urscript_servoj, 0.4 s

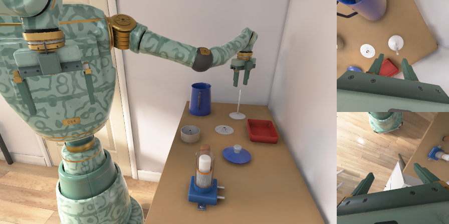R joints 118 10 -96 97 -102 104 -128, 411 16 340, 0 0 -100, 0 100 0, 110. L joints 63 49 89 64 75 130 24, 150 771 189, -1 -1 -100, 0 100 -1, 50. Torso joints 332. Base. Camera 894 64 521, -82 35 -44, 41 91 -3
servoj([2.0574, 0.1814, -1.6707, 1.6920, -1.7868, 1.8098, -2.2294]) # right
rq_move(0) # right
servoj([1.0937, 0.8467, 1.5539, 1.1163, 1.3127, 2.2760, 0.4236]) # left
rq_move(140) # left
set_torso([0.332])
set_base([0.000, 0.000, 0.0000])

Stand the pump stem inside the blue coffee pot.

servoj([2.0581, 0.1802, -1.6710, 1.6911, -1.7865, 1.8109, -2.2295]) # right
servoj([1.0695, 0.8949, 1.5635, 1.0450, 1.3598, 2.2411, 0.4668]) # left
set_base([0.000, 0.000, -0.0003])
